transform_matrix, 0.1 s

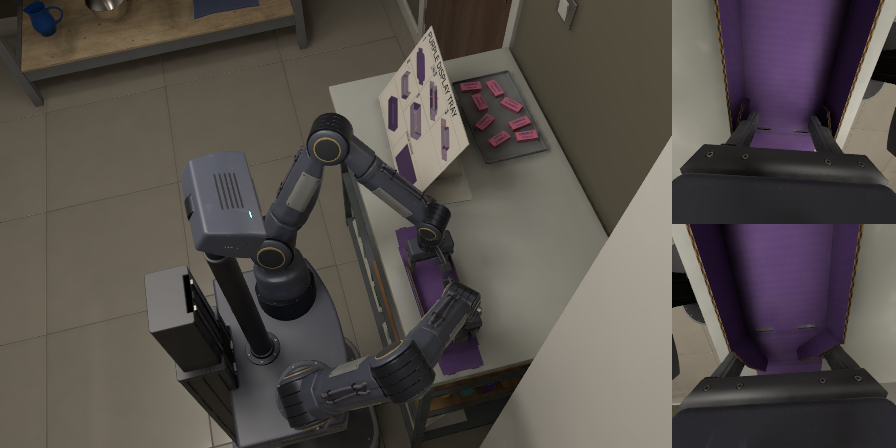R 434 -103 15, 0 0 -100, 100 1 0, 99. L 437 103 19, 0 0 -100, -100 0 0, 71. Base. Camera 118 -613 1545, 6 51 -86, 97 -23 -6
right matrix: -0.006 1.000 0.002 0.434 1.000 0.006 -0.001 -0.103 -0.001 0.002 -1.000 0.015; gripper: 0.099
left matrix: 0.005 -1.000 0.000 0.437 -1.000 -0.005 0.003 0.103 -0.003 0.000 -1.000 0.019; gripper: 0.071
base: 0.000 0.000 0.000

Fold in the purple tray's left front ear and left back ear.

right matrix: -0.003 1.000 0.008 0.434 1.000 0.003 0.000 -0.103 0.000 0.008 -1.000 0.007
left matrix: 0.005 -1.000 -0.001 0.437 -1.000 -0.005 0.001 0.102 -0.001 0.001 -1.000 0.019; gripper: 0.072
